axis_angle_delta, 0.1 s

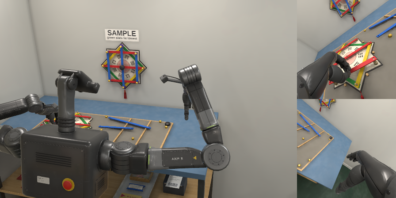R 365 -412 277, 0 0 -100, 100 0 0, 96, tips 15 -12 123, 21 106 124, 4 106 125, -13 107 122, -28 104 102. L 484 324 64, 12 -6 -99, -99 -5 -12, 0, tips 15 -40 123, 23 -52 124, 6 -56 125, -10 -43 56, -22 -42 51. Base. Camera -836 -599 853, 88 27 -39, 28 -96 -3

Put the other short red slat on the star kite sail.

right position: 0.0 0.0 0.0; rotation: 0.36 -0.93 -0.08 0.1
left position: 0.0 0.1 -0.4; rotation: -0.30 -0.92 0.25 0.7; thumb: 0.0 -0.4 -0.1; index: 0.0 0.0 0.0; middle: 0.0 0.4 -0.2; ring: 0.0 0.0 0.0; little: 0.0 0.0 0.0
base: 0.0 0.0 0.0
